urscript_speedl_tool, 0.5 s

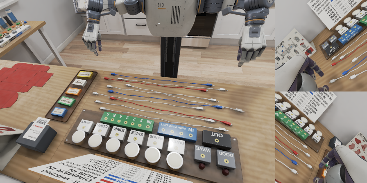R -264 440 687, -6 100 1, -26 0 -96, 13, tips 15 27 125, 15 66 125, 6 44 74, -10 41 66, -22 39 60. L 380 439 506, 5 100 -2, 29 0 96, 13, tips 15 -27 124, 15 -66 125, 6 -44 74, -10 -40 67, -21 -39 60. Base. Camera 1485, -9 75 65, 99 12 0

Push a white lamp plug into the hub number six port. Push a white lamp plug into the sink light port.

speedl(in_tool([0.046, 0.173, 0.123, -0.01, -0.27, 0.00]), a=5) # right
rq_move(221) # right
set_thumb([0.000, 0.000, 0.000]) # right
set_index([0.000, 0.000, 0.000]) # right
set_middle([0.000, 0.000, 0.000]) # right
set_ring([0.000, 0.000, 0.000]) # right
set_little([0.000, 0.000, 0.000]) # right
speedl(in_tool([0.019, -0.166, 0.126, 0.02, -0.27, 0.08]), a=5) # left
rq_move(220) # left
set_thumb([0.000, 0.000, 0.000]) # left
set_index([0.000, 0.000, 0.000]) # left
set_middle([0.000, 0.000, 0.000]) # left
set_ring([0.000, 0.000, 0.000]) # left
set_little([0.000, 0.000, 0.000]) # left
set_base([0.000, 0.000, 0.000])
